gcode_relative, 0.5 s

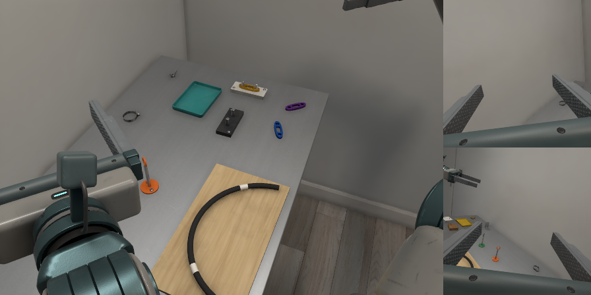R 575 -11 430, 22 97 -8, 97 -21 12, 128. L 433 597 433, 100 -2 -7, -2 -99 -10, 128. Camera 40 587 727, 60 -38 -71, -53 -85 1

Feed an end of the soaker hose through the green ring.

T1 G91 G1 X0.5 Y0.3 Z41.2
T2 G91 G1 X0.0 Y-0.4 Z41.2
